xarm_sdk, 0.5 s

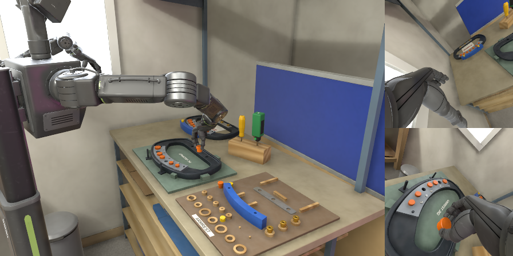R 540 -235 120, 0 0 -100, 15 99 0, 22, tips 12 20 104, 20 55 105, 5 55 105, -9 36 48, -18 35 44. L 383 401 368, 0 0 -100, -100 0 0, 81, tips 13 10 103, 18 -89 104, 3 -90 105, -11 -90 102, -24 -88 86. Base. Camera -247 -1087 609, 62 71 -33, 74 -67 -2
right.set_servo_cartesian([540.4, -234.7, 119.6, 179.9, -0.1, 171.6])
right.set_gripper_position(232)
right.move_thumb(12.4, 20.4, 104.4)
right.move_index(19.8, 54.8, 105.2)
right.move_middle(5.1, 55.3, 105.4)
right.move_ring(-8.6, 35.5, 48.0)
right.move_little(-18.4, 34.7, 43.5)
left.set_servo_cartesian([383.0, 400.8, 367.7, -179.7, -0.1, -90.0])
left.set_gripper_position(850)
left.move_thumb(12.7, 10.4, 103.3)
left.move_index(17.7, -89.1, 104.2)
left.move_middle(3.3, -89.5, 105.2)
left.move_ring(-10.5, -90.1, 102.1)
left.move_little(-23.6, -87.9, 85.7)
base.move(0.0, 0.0, 0.0)

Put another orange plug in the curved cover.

right.set_servo_cartesian([516.2, -141.9, 117.4, 179.8, 0.0, 197.2])
right.set_gripper_position(73)
right.move_thumb(12.6, 28.8, 102.5)
right.move_index(19.3, 51.8, 104.4)
right.move_middle(5.0, 50.3, 103.6)
right.move_ring(-9.0, 35.9, 47.4)
right.move_little(-18.2, 34.7, 43.9)
left.set_servo_cartesian([382.9, 400.8, 367.7, -179.7, -0.1, -90.0])
